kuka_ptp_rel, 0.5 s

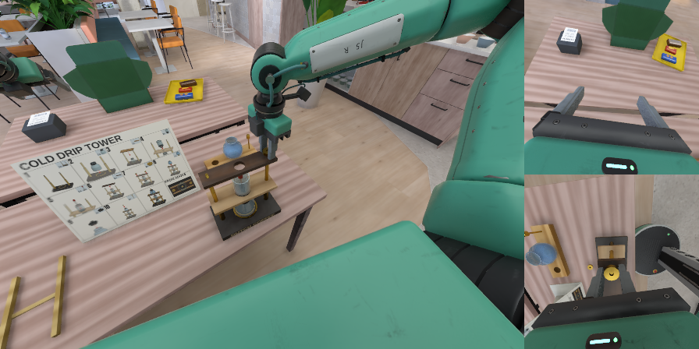R joints 133 38 -124 121 -63 71 141, 468 -159 1028, 0 0 -100, -96 -29 0, 27. L joints 91 46 -70 73 -122 71 35, 837 417 1123, 72 12 -69, 16 -99 0, 101. Torso joints 575. Base. Camera 129 -24 1362, 61 -21 -77, -33 -94 0

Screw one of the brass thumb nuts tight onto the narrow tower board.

R: PTP_REL {A1 -5.94, A2 2.54, A3 7.40, A4 -0.11, A5 -3.39, A6 5.30, A7 -54.30}
R: GRIP(41.8)
L: PTP_REL {A1 0.06, A2 -0.05, A3 0.02, A4 -0.13, A5 0.05, A6 0.03, A7 -0.09}
SET_torso({t1 -0.9})
